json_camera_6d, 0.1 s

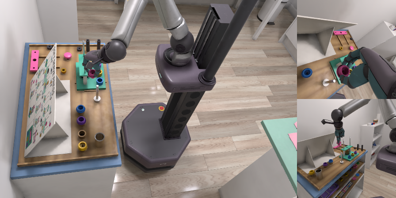R -251 -122 1142, -18 58 79, -73 -62 29, 27, tips 15 25 124, 25 66 125, 6 68 125, -10 42 56, -22 42 51. Base. Camera 1116, 17 -58 -79
{"arm": {"position": [-0.251, -0.122, 1.142], "rotation": [-0.661, 0.528, -0.533, -0.729, -0.620, 0.290], "gripper": 0.027, "thumb": [0.015, 0.025, 0.124], "index": [0.025, 0.066, 0.125], "middle": [0.006, 0.068, 0.125], "ring": [-0.010, 0.042, 0.056], "little": [-0.022, 0.042, 0.051]}, "base": [0.000, 0.000, 0.000]}

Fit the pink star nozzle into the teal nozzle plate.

{"arm": {"position": [-0.259, -0.181, 1.166], "rotation": [-0.673, 0.518, -0.527, -0.718, -0.629, 0.299], "gripper": 0.012, "thumb": [0.017, 0.042, 0.120], "index": [0.023, 0.056, 0.123], "middle": [0.006, 0.061, 0.123], "ring": [-0.010, 0.042, 0.056], "little": [-0.021, 0.041, 0.051]}, "base": [0.000, 0.000, 0.000]}
